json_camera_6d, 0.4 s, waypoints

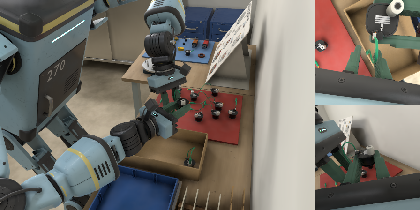R 74 2 805, 75 -42 52, 66 42 -62, 25. L 50 11 867, 21 91 35, -83 36 -42, 26. Base. Camera 667, -4 -80 -60
{"right": {"position": [0.074, 0.002, 0.805], "rotation": [-0.040, -0.806, -0.591, 0.662, 0.422, -0.619], "gripper": 0.025}, "left": {"position": [0.050, 0.011, 0.867], "rotation": [0.510, 0.200, -0.837, -0.833, 0.356, -0.423], "gripper": 0.026}, "base": [0.000, 0.000, 0.000]}

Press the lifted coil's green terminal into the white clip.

{"right": {"position": [0.074, 0.002, 0.805], "rotation": [-0.040, -0.806, -0.591, 0.663, 0.421, -0.619], "gripper": 0.001}, "left": {"position": [0.050, 0.011, 0.867], "rotation": [0.510, 0.200, -0.837, -0.833, 0.357, -0.422], "gripper": 0.000}, "base": [0.000, 0.000, 0.000]}
